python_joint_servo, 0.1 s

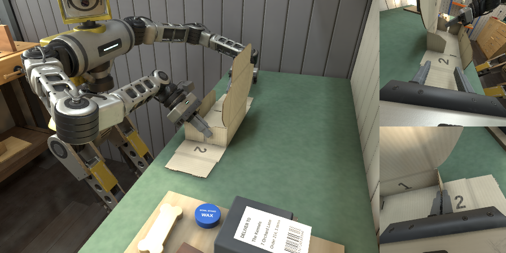R joints 82 33 -95 121 -151 86 93, 490 -80 45, 77 0 -64, 0 -100 0, 2. L joints 67 60 -80 73 -27 72 -97, 484 234 41, 2 -93 -37, -100 -2 0, 58. Torso joints 352. Base. Camera 751 -729 492, -38 77 -52, 91 42 -4
right.servo_j([1.423, 0.576, -1.655, 2.119, -2.636, 1.509, 1.617])
right.gripper.move(0.002)
left.servo_j([1.173, 1.052, -1.400, 1.281, -0.466, 1.265, -1.696])
left.gripper.move(0.058)
torso.move(0.352)
base.move(0.000, 0.000, 0.000)

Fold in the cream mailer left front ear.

right.servo_j([1.422, 0.573, -1.658, 2.117, -2.643, 1.512, 1.620])
right.gripper.move(0.000)
left.servo_j([1.136, 1.237, -1.408, 1.577, -0.528, 1.151, -1.650])
